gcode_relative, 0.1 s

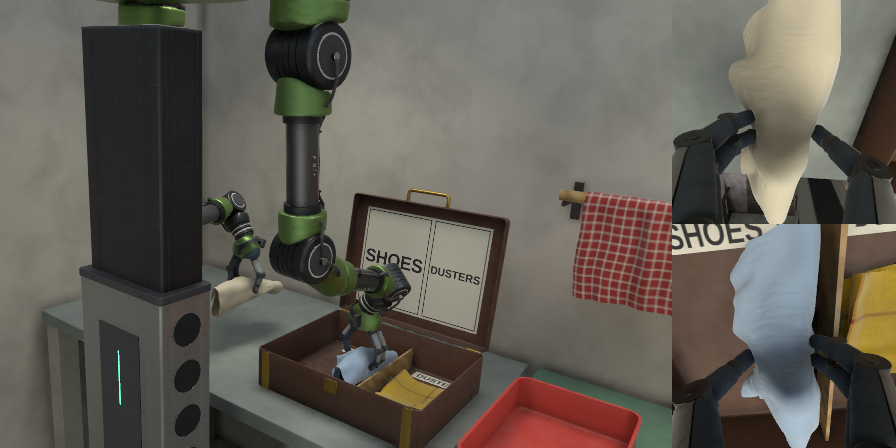R 406 -180 851, 0 -1 -100, 0 -100 1, 58, tips 0 -40 145, 12 35 146, -12 35 146. L 402 233 951, 0 0 -100, 0 -100 0, 58, tips 0 38 145, 12 -38 147, -12 -36 146. Base. Camera -779 -905 1532, 80 56 -23, 58 -81 5

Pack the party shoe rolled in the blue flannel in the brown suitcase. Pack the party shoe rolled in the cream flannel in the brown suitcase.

T1 G91 G1 X-0.3 Y2.4 Z-4.9 A0.0 B0.0 C0.0 S43.2
T2 G91 G1 X0.0 Y0.0 Z0.0 A0.0 B0.0 C0.0 S43.3
